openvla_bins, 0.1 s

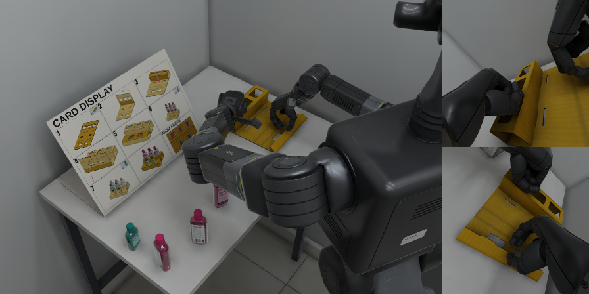R 203 -66 1537, 14 77 63, -79 -30 54, 16, tips 15 31 122, 22 61 123, 6 64 122, -10 40 62, -21 39 56. L 58 -116 1567, 13 27 95, -20 95 -24, 0, tips 34 -68 97, 21 -43 63, 6 -40 64, -10 -37 58, -22 -37 55. Base. Camera 1074, 0 -70 -71

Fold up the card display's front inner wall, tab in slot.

127 128 129 129 128 128 98 128 126 129 128 128 128 128 128 128 128 128 128 128 128 128 128 128 128 128 128 128 0 128 128 128 128 128 128 128 128 128 128 128 128 128 128 128 128 128 128
